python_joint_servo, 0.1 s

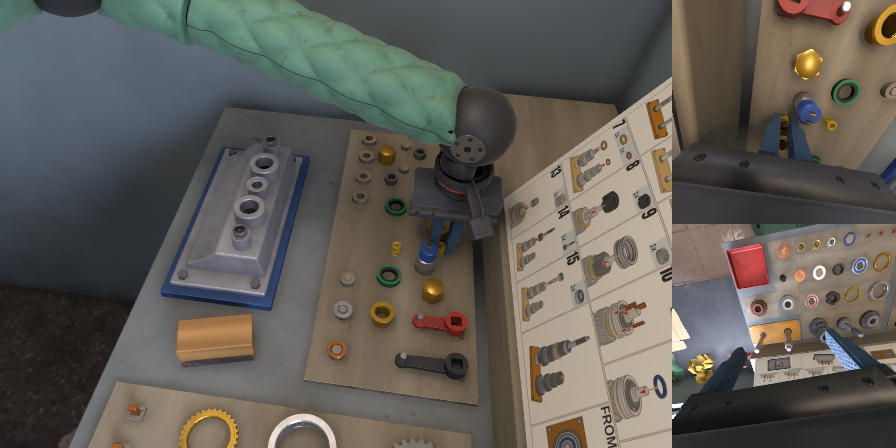R joints 109 43 -88 118 -71 96 -103, 633 -105 400, 0 0 -100, 0 100 0, 110. L joints 78 61 -90 78 86 -78 103, 845 583 25, 0 0 -100, -100 9 0, 11. Torso joints 668. Base. Camera 710 112 601, -2 65 -76, 100 6 2
right.servo_j([1.894, 0.743, -1.536, 2.057, -1.247, 1.680, -1.805])
right.gripper.move(0.110)
left.servo_j([1.356, 1.060, -1.573, 1.366, 1.501, -1.357, 1.798])
left.gripper.move(0.011)
torso.move(0.668)
base.move(0.000, 0.000, 0.000)

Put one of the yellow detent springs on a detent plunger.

right.servo_j([1.894, 0.743, -1.536, 2.058, -1.248, 1.679, -1.805])
left.servo_j([1.379, 1.068, -1.572, 1.379, 1.508, -1.381, 1.801])
left.gripper.move(0.008)
